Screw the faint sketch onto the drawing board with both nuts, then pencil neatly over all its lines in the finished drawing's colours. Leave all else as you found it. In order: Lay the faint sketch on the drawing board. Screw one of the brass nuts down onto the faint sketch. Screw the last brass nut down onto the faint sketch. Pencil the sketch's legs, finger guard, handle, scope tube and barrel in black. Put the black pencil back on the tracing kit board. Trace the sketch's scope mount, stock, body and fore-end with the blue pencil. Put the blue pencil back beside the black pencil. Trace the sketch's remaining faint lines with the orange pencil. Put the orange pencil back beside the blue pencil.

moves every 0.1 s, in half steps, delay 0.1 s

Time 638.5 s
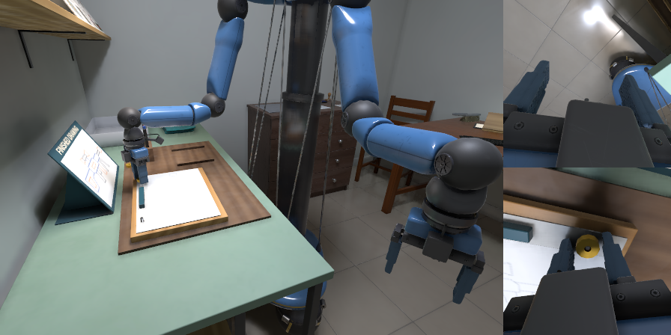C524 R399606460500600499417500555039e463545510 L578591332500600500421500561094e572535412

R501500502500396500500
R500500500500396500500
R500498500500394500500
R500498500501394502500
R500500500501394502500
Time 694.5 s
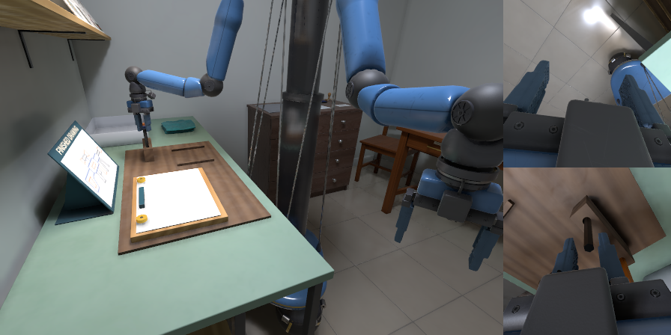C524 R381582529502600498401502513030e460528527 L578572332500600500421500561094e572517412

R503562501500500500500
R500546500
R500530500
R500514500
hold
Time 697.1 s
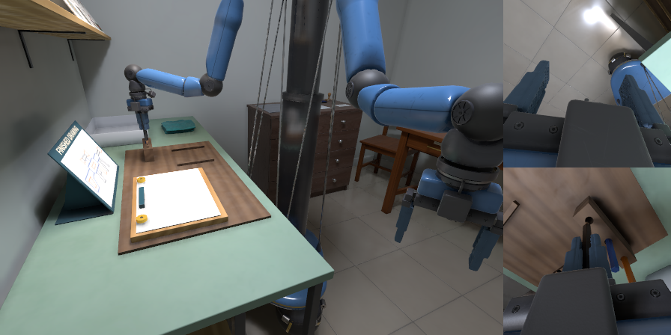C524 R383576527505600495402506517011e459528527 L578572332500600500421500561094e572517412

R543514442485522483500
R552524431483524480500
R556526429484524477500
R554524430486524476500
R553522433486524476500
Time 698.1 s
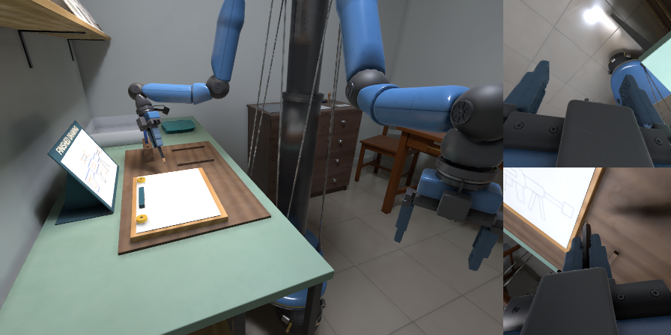C524 R410586491538584461431553549011e467529524 L578572332500600500421500561094e572517412

R536500457492518475500
R527498469493514481500
R519498479495508487500
R512498487498506492500
R507498492
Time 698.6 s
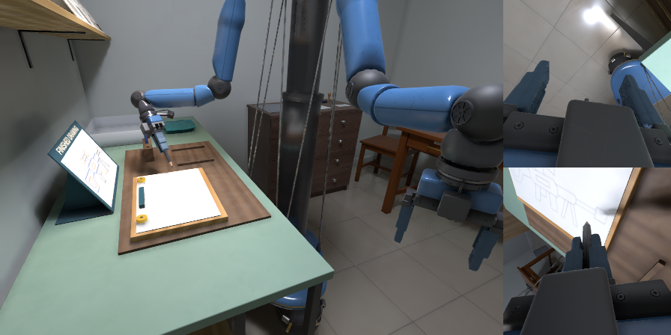C524 R417585483546575452447566553011e468530523 L578572332500600500421500561094e572517412

R504498495499502498500
hold
R500500500499500498500
R500500500
hold
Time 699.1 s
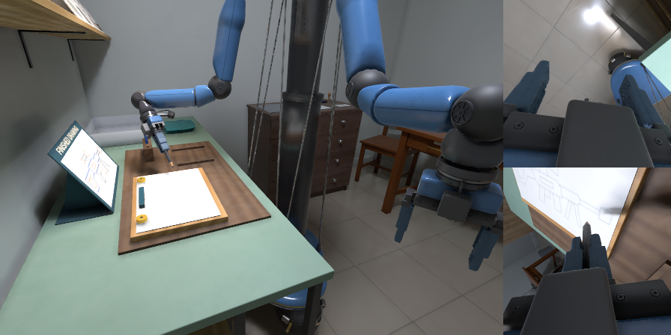C524 R418585483546574452448567553011e468530523 L578572332500600500421500561094e572517412

hold
R501516502
R502532504
R502536504
R501534502
R499524503
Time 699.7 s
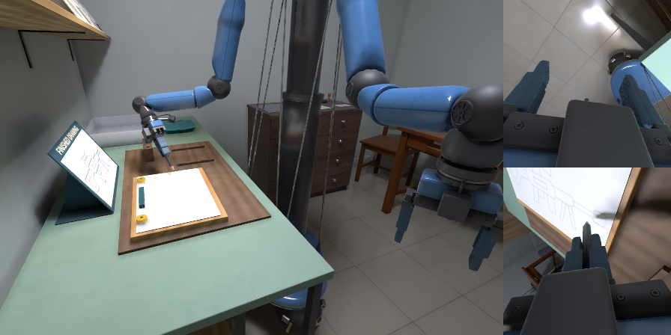C524 R418592483547574451448567553011e467529523 L578572332500600500421500561094e572517412

R499514503
R502506499
R504504494
R504504491
R505504488
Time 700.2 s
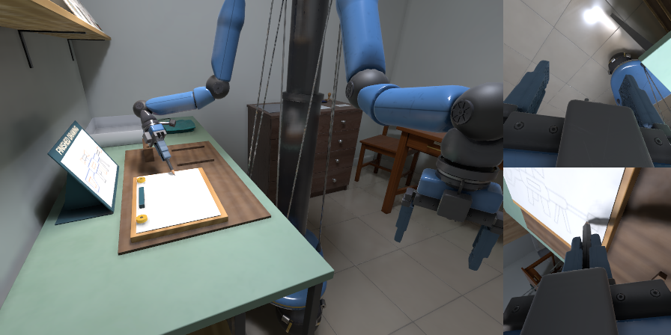C524 R418594483547574451448568553011e467529523 L578572332500600500421500561094e572517412

R507504487
R507504487
R506504490
R506504490
R505504488
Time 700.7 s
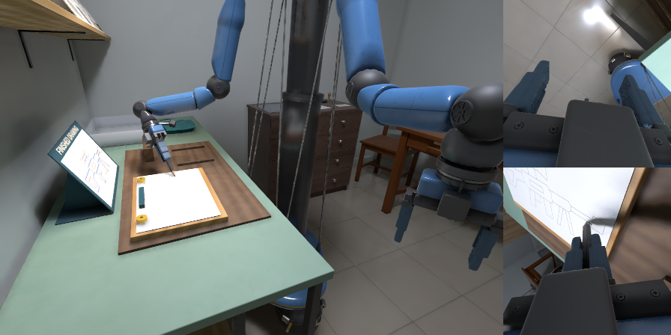C524 R419594480547574451448567553011e467529523 L578572332500600500421500561094e572517412

R505504488
R505504488
R505504488
R505504488
R505504488
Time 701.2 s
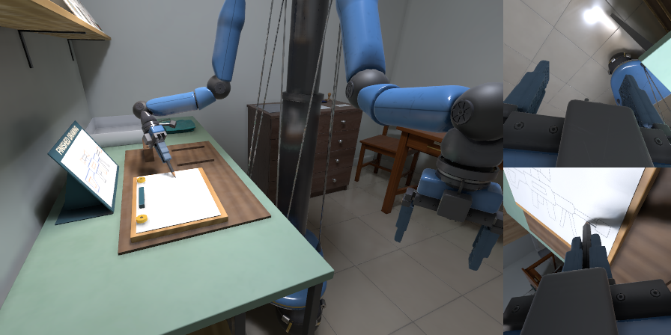C524 R420594478547574452448567553011e468529522 L578572332500600500421500561094e572517412

R507504487
R507504487
R505504488
R505504488
R505504488
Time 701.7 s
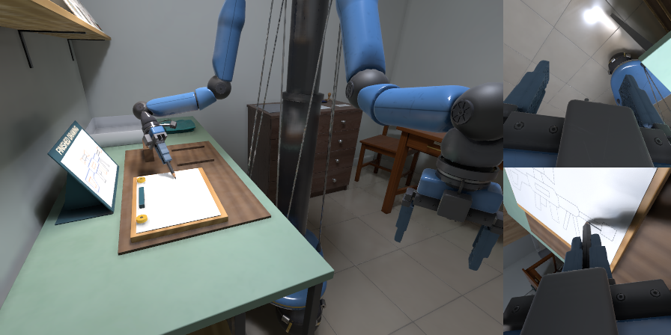C524 R421594475547574451448568553011e468529522 L578572332500600500421500561094e572517412

R506504490
hold
R503504496
hold
hold
R504504494
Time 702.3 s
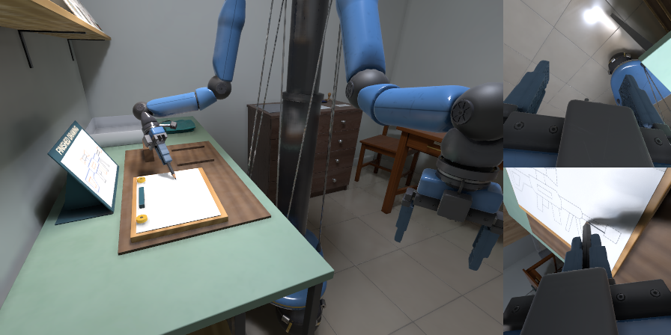C524 R422594474547574451448568553011e469530522 L578572332500600500421500561094e572517412

R505504488
R505504488
R505504488
R506504490
R506504490
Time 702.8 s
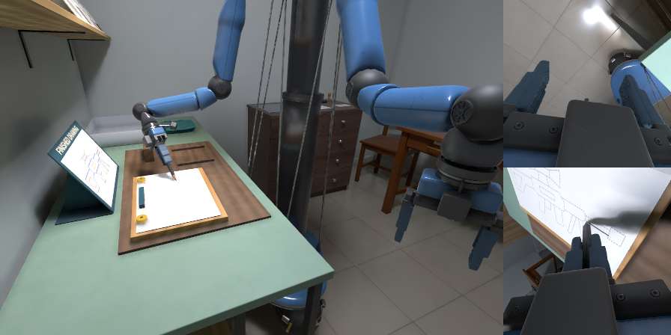C524 R422594472547574451448567553011e469530521 L578572332500600500421500561094e572517412

R504498491
R505492493
R508494494
R512498496
R509504500
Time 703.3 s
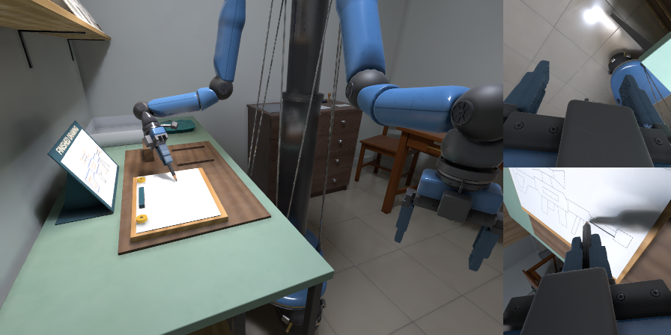C524 R424593470546574452448567553011e471530522 L578572332500600500421500561094e572517412

R505510504
R504508507
R506504508
R509504509
R509504509
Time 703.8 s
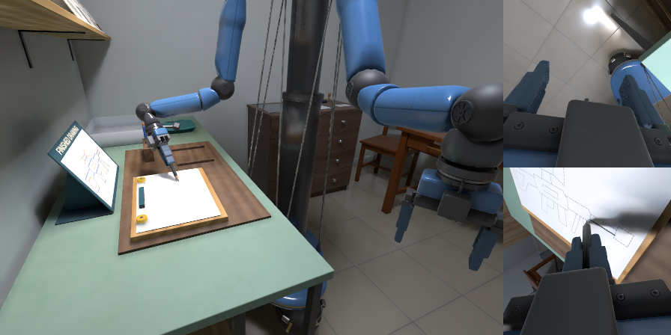C524 R425594471546573450449568553011e472530522 L578572332500600500421500561094e572517412

R512504510
R512504510
R511504508
R511504508
R512504510
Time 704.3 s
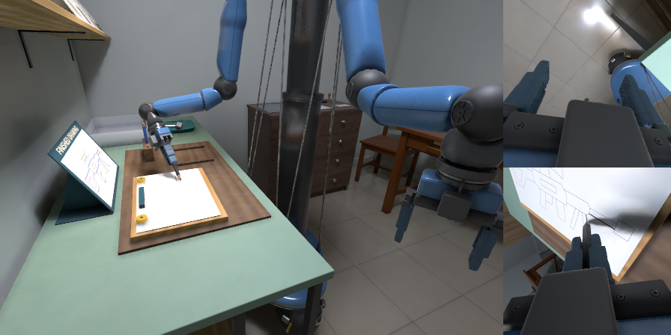C524 R427594473546574450449568553011e475530523 L578572332500600500421500561094e572517412

R512504510
R512504510
R512504510
R512504510
R511504508
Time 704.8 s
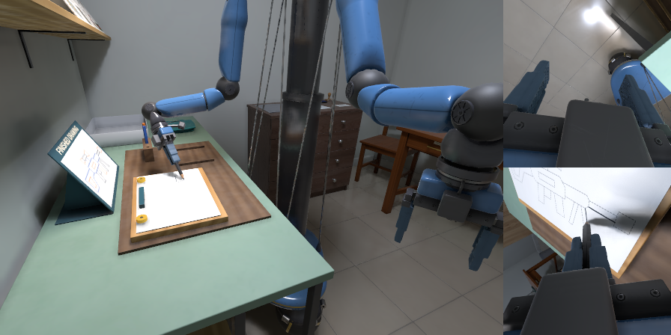C524 R430594475546573450449568552011e477531524 L578572332500600500421500561094e572517412

R511504508
R512504510
R512504510
R512504510
R512504510
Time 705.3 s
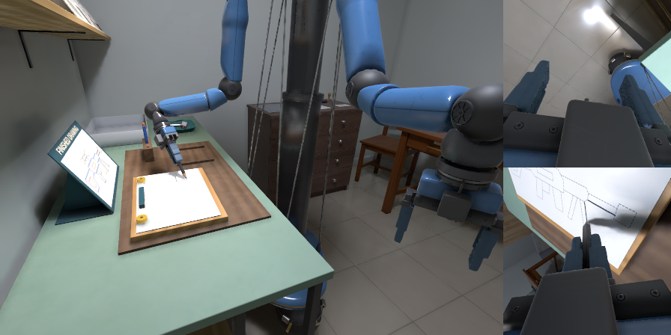C524 R432594476546573450449568552011e480531525 L578572332500600500421500561094e572517412

R511504508
R511504508
R512504510
R512504510
R511504508
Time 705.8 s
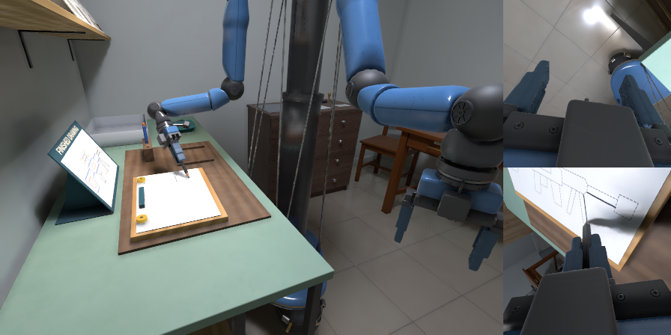C524 R434594478546573450449568552011e482531525 L578572332500600500421500561094e572517412

R511504508
R511504508
R507504501
R505504493
R505504488
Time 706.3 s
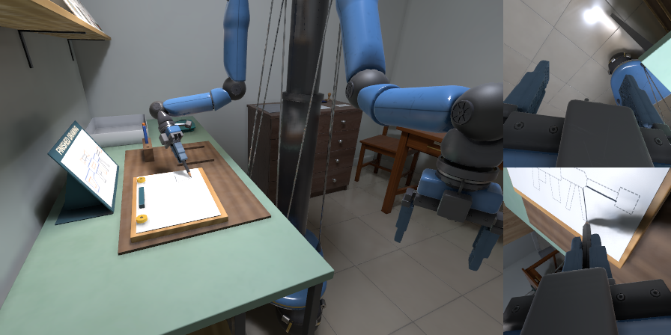C524 R435594478546574451448568553011e483531526 L578572332500600500421500561094e572517412

R505504488
R504504491
R504504491
R498504492
R493504495
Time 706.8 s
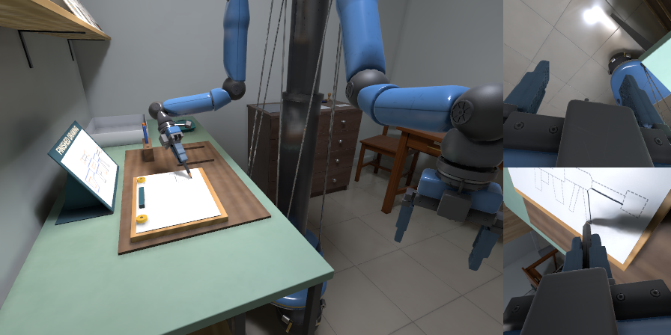C524 R436594476547574452449568553011e483531525 L578572332500600500421500561094e572517412

R490504494
R489504492
R488504490
R489504492
R489504492
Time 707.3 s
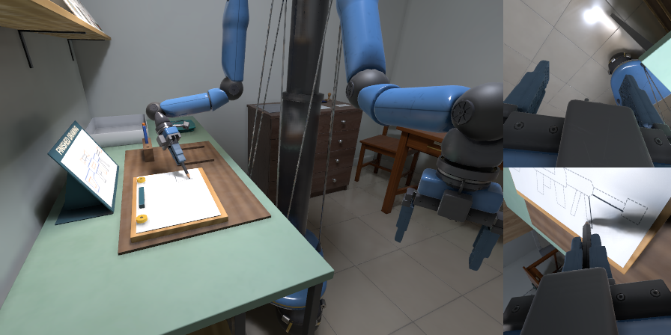C524 R434594475548573452449568552011e480531525 L578572332500600500421500561094e572517412

R489504492
R487504493
R487504493
R489504492
R489504492
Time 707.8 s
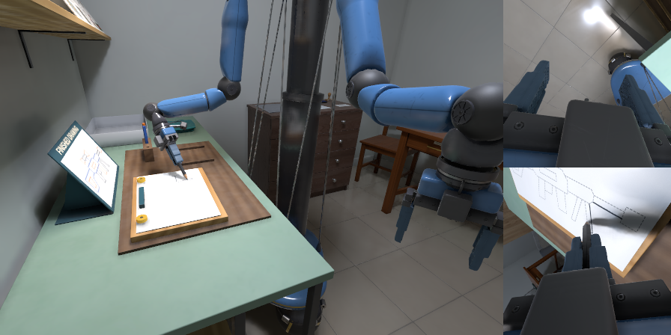C524 R432594473548573451449568552011e478531524 L578572332500600500421500561094e572517412

R489504492
R489504492
R487504493
R487504493
R489504492
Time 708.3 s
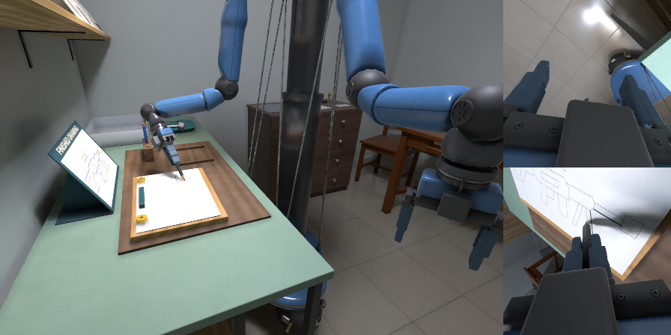C524 R430594471548573451449568552011e475530523 L578572332500600500421500561094e572517412

R489504492
R489504492
R487504493
R487504493
R489504492
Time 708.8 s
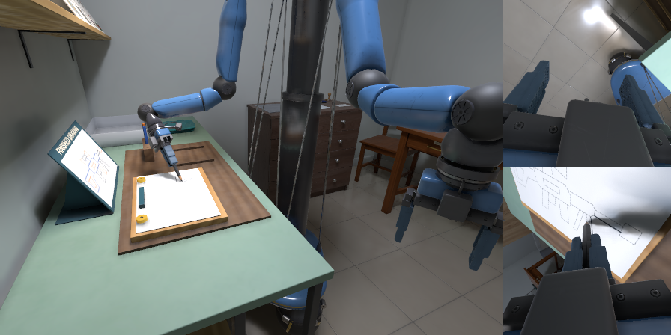C524 R428594470548573451449568552011e473530522 L578572332500600500421500561094e572517412

R489504492
R489504492
R489504492
R490504494
hold
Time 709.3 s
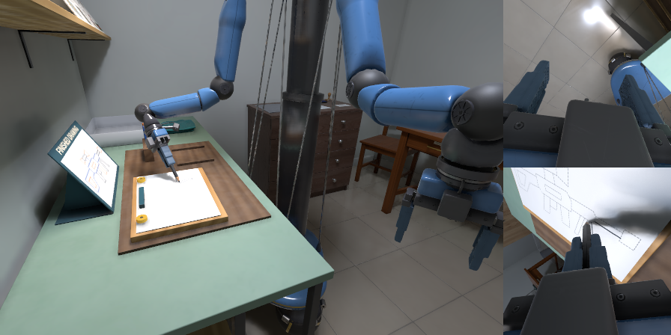C524 R426594468548573451449568552011e471530521 L578572332500600500421500561094e572517412

R495504498
hold
hold
R496496497
R495492496
R502494495
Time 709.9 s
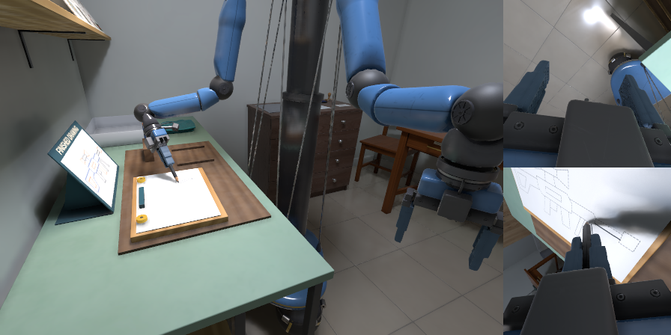C524 R425594467547574452448567553011e471530521 L578572332500600500421500561094e572517412

R505498493
R505504497
R504510503
R506508504
R508504503
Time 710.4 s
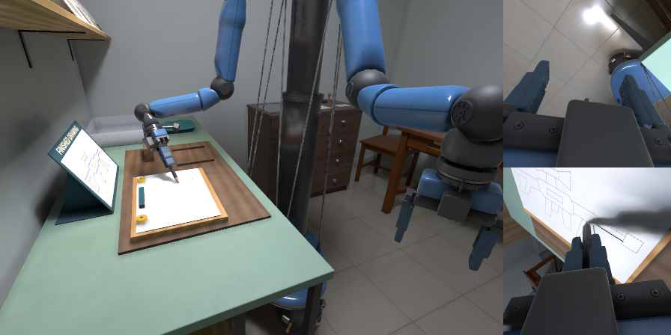C524 R426594467546574451448568553011e472530521 L578572332500600500421500561094e572517412

R513504503
R513504503
R514504502
R515504503
R513504504
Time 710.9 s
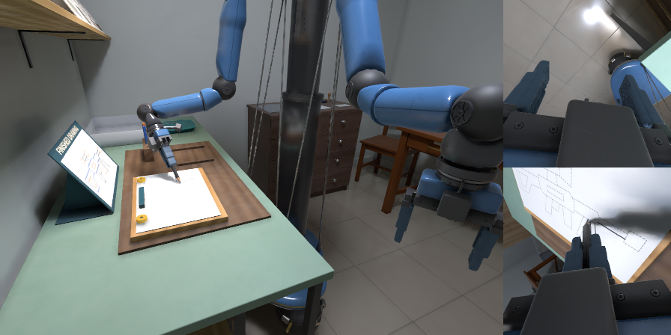C524 R428594467546574451448568553011e474530522 L578572332500600500421500561094e572517412

R513504503
R514504502
R514504502
R514504502
R514504502
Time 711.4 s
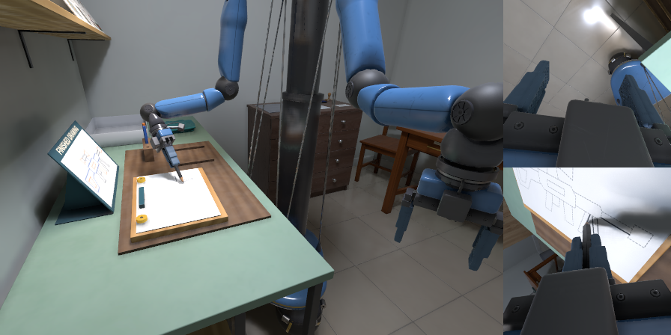C524 R431594467546574451448568553011e477531523 L578572332500600500421500561094e572517412

R513504504
R513504504
R514504502
R514504502
R513504503
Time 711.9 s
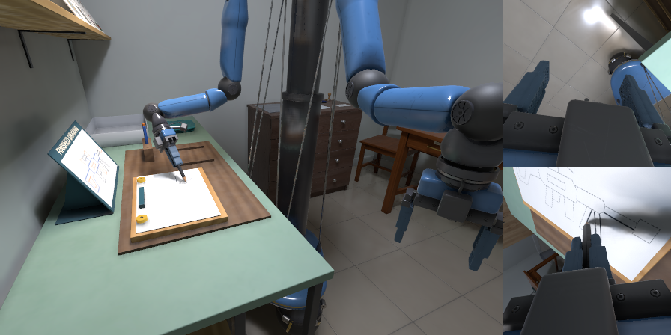C524 R434594468546574451448568553011e479531524 L578572332500600500421500561094e572517412

R513504504
R515504503
R514504502
R514504502
R515504503
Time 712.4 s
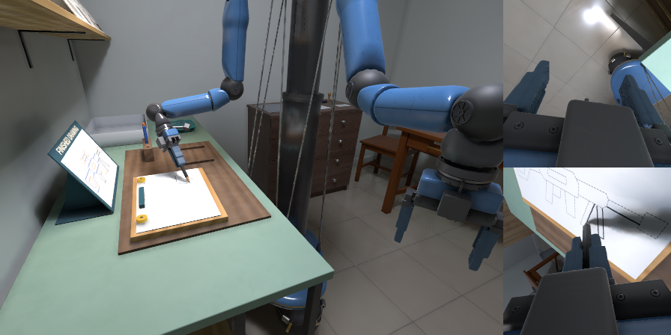C524 R436594468546574451448568553011e482531525 L578572332500600500421500561094e572517412

R513504504
R513504503
R514504502
R513504503
R510504497
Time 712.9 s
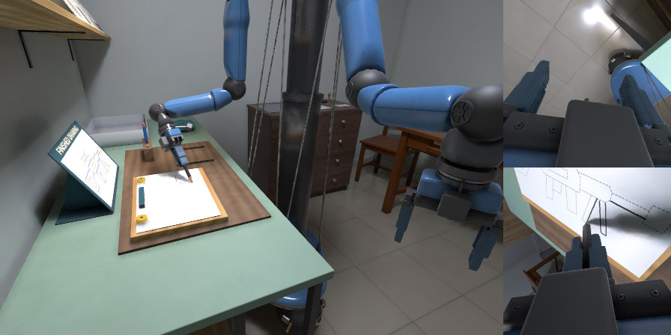C524 R439594468546574450448568553011e484531526 L578572332500600500421500561094e572517412

R504504491
R504504489
R504504489
R504504489
R504504489
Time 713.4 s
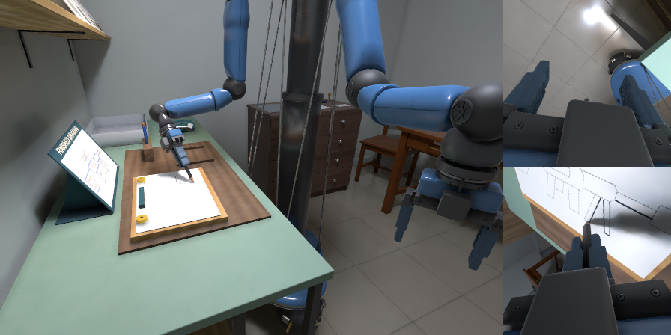C524 R440594467547574451448568553011e484531526 L578572332500600500421500561094e572517412

R499504494
R492504497
R487504497
R486504498
R486504498
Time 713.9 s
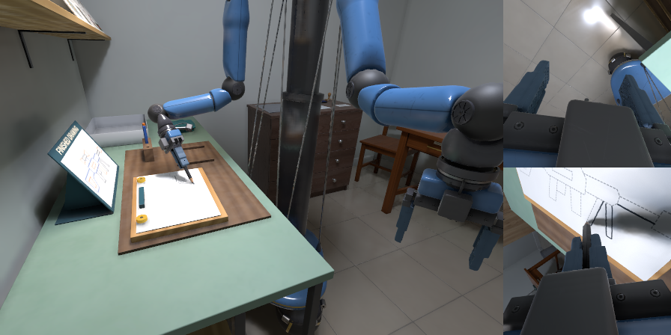C524 R439594466548573451449568552011e482531525 L578572332500600500421500561094e572517412

R486504498
R486504498
R487504500
R487504500
R487504500
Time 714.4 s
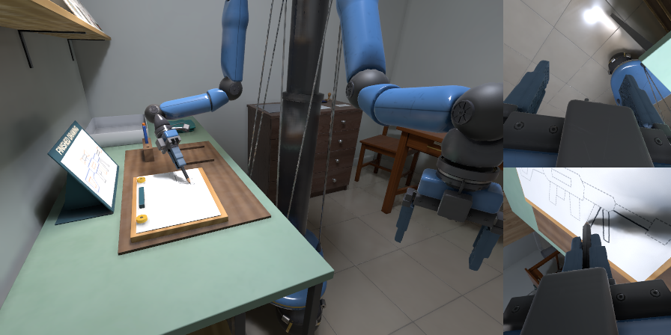C524 R436594465548573451449568552011e479531524 L578572332500600500421500561094e572517412

R486504498
R486504498
R486504498
R486504498
R486504498
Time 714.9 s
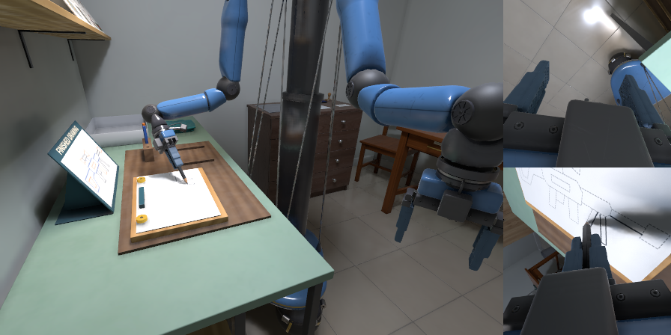C524 R434594465548573451449568552011e477531523 L578572332500600500421500561094e572517412

R487504500
R487504500
R486504498
R486504498
R486504498
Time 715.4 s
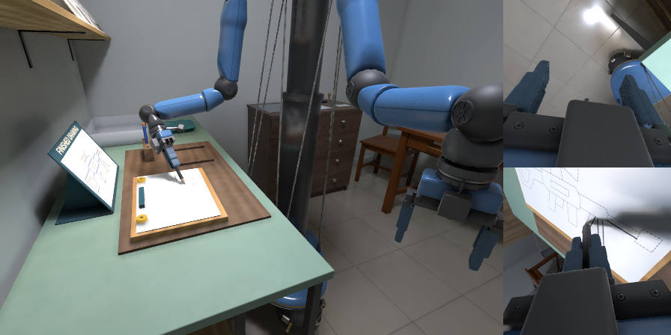C524 R431594465548573451449568552011e474530522 L578572332500600500421500561094e572517412

R486504498
R486504498
R486504498
R487504500
R487504500
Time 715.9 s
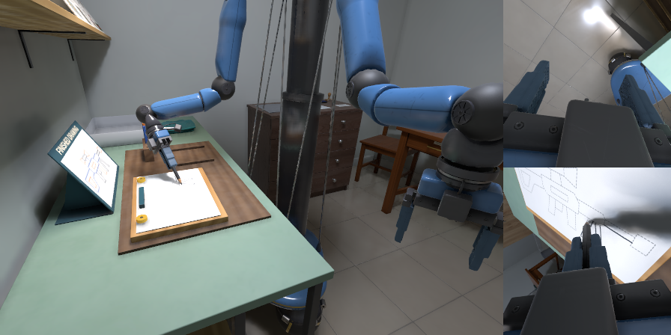C524 R428594464548573451449568552011e472530521 L578572332500600500421500561094e572517412

R487504500
hold
hold
hold
R496496497
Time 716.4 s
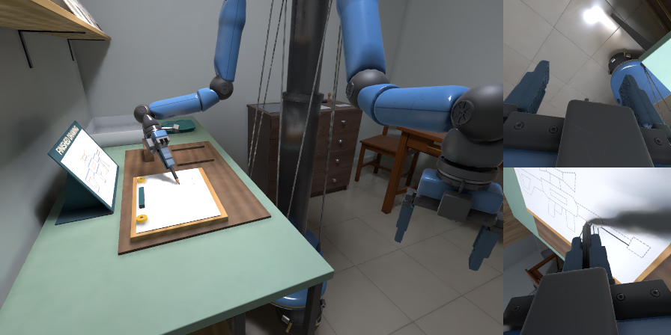C524 R427594464548573451449568552011e471530521 L578572332500600500421500561094e572517412

R496492493
R506492481
R516496469
R527500452
R534500443
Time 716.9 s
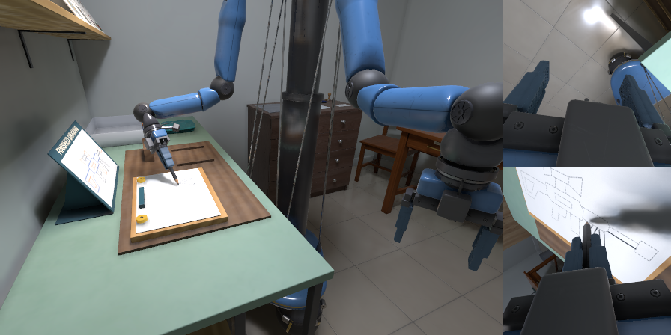C524 R429593459546574452448567553011e472530520 L577572332500600500421500561094e572517412

R530500449
R520500465
R508506485
R502510499
R502506504
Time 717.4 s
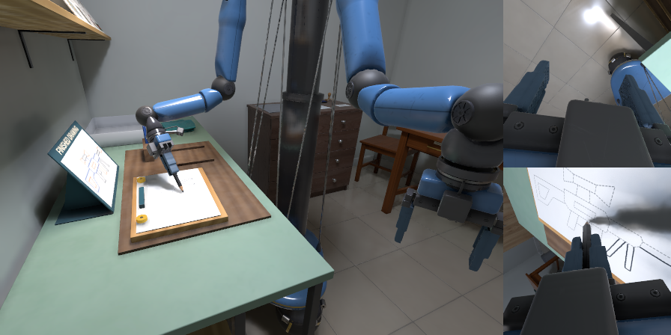C524 R434594449547574452448567553011e473530519 L578572332500600500421500561094e572517412

R507504505
R511504504
R513504503
R513504504
R513504504
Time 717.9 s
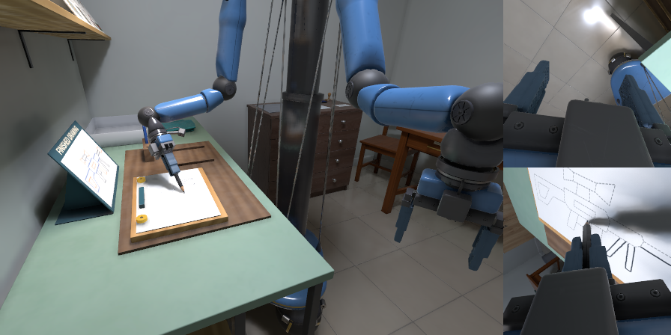C524 R436594450546574450448568553011e475530520 L578572332500600500421500561094e572517412

R513504504
R512504505
R511504504
R513504503
R513504504
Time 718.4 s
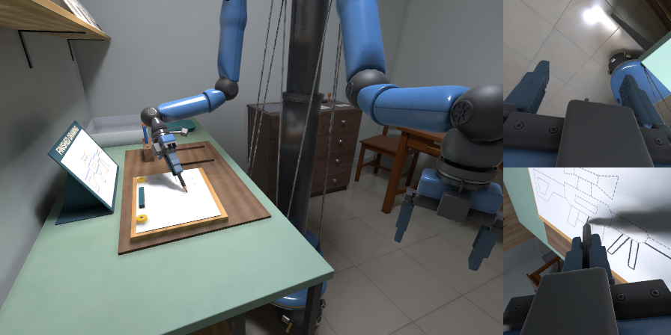C524 R438594450546574451448568553011e476530521 L578572332500600500421500561094e572517412

R511504504
R508504498
R505504493
R504504489
R504504489
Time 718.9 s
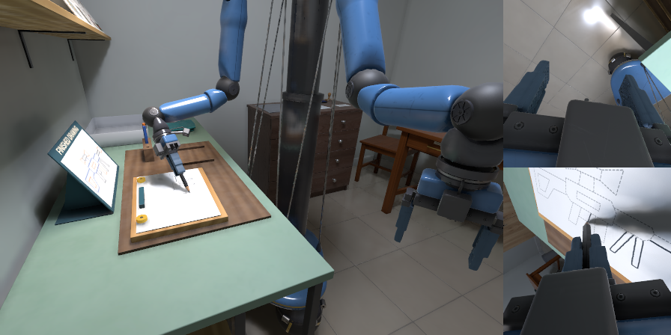C524 R440594449547574451448568553011e476530521 L578572332500600500421500561094e572517412

R504504489
R504504491
R504504491
R504504491
R504504491
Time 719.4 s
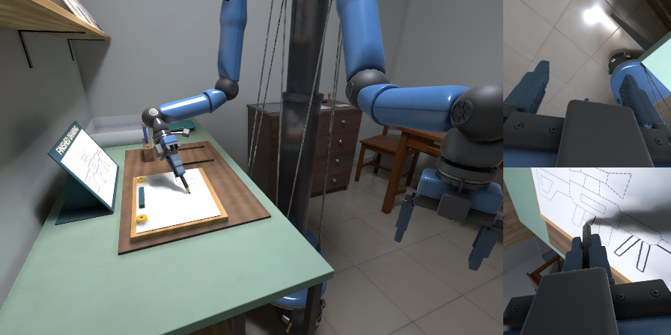C524 R441594447547574451448567553011e476530520 L578572332500600500421500561094e572517412

R503504492
R503504492
R504504491
R507504496
R511504504
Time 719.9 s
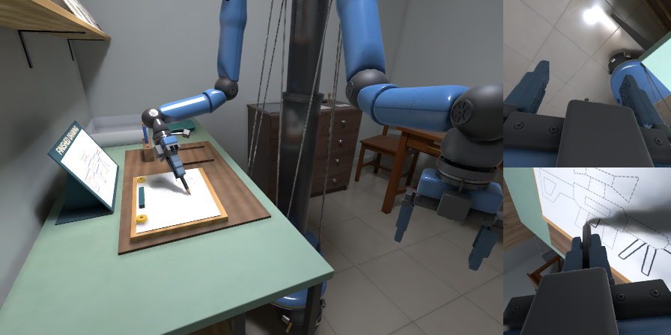C524 R441594445547574451448568553011e476530520 L578572332500600500421500561094e572517412

R513504504
R513504504
R513504504
R513504504
R513504504
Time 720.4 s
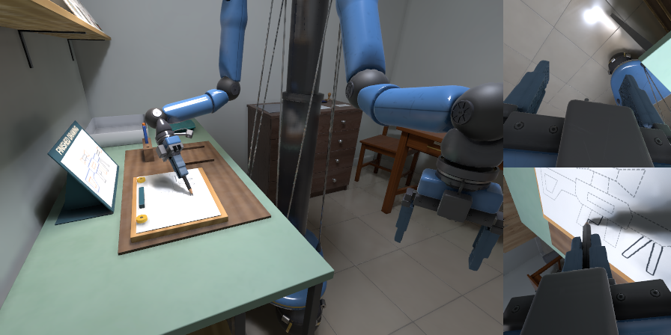C524 R444594445546574450449568553011e479531522 L578572332500600500421500561094e572517412

R513504504
R513504504
R513504504
R513504504
R513504503
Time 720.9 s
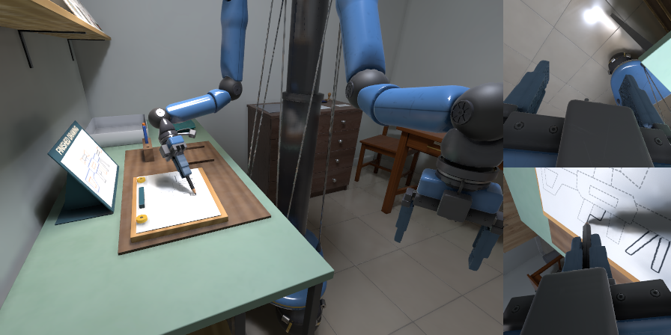C524 R447594446546574450449568553011e481531523 L578572332500600500421500561094e572517412

R508504498
R504504494
R503504492
R504504491
R504504489
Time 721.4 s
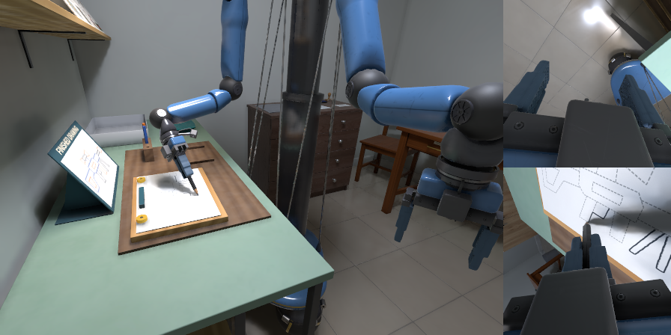C524 R448594445547574451449568553011e480531523 L578572332500600500421500561094e572517412

R504504489
R504504489
R504504491
R503504492
R502504490
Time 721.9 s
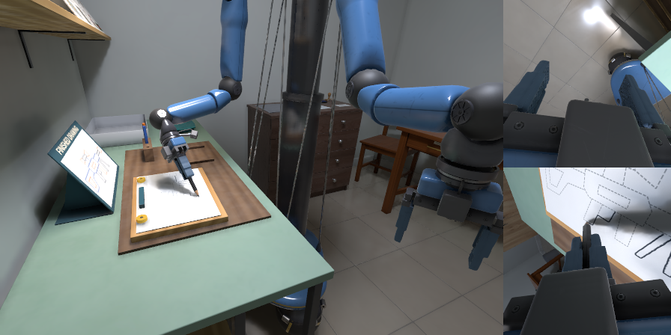C524 R449594442547574451448568553011e479531522 L578572332500600500421500561094e572517412

R504504489
R503504492
R496504497
R491504500
R488504499
